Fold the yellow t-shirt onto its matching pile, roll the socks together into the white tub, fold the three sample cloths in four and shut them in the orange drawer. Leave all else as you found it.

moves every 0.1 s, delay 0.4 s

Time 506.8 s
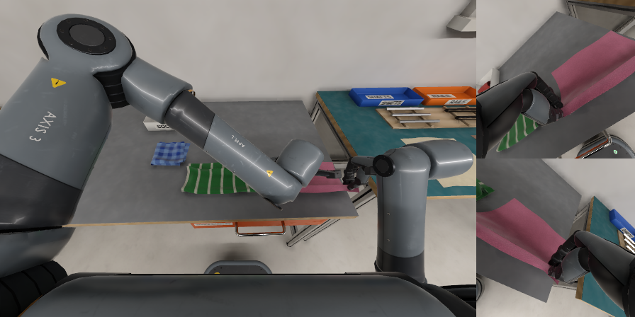C552 R596612311498598481505519598000t517535624i524551625m506551624r487547621e588619231 L540616311500598480500480402000t517466624i524450624m506454624r487453621e458524309 E500552

R502500505498501500500e510497504 L502500506499501500500
R504501510496503500500e520494507 L504501512497502500500
R506503513495503500500e525491508 L505502516495502500500
R507504514494503500500e526489509 L505502518495503500500
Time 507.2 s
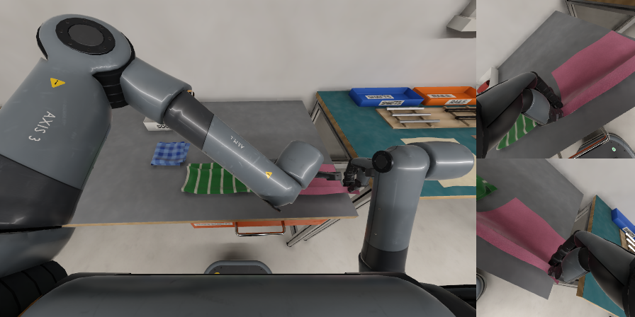C552 R596613310499598479505521598000t517535624i524551625m506551624r487547621e583621234 L540616310500598479500479402000t517466624i524450624m506454624r487453621e457525309 E500552

R506504515494503500500e527486510 L505503519494503500500
R505504515493502501500e528485511 L505504519493502500500i499511496
R504505514492502501500e527483512 L504504519492502500500
R504505514492502501500e525482513 L504505518491503501500
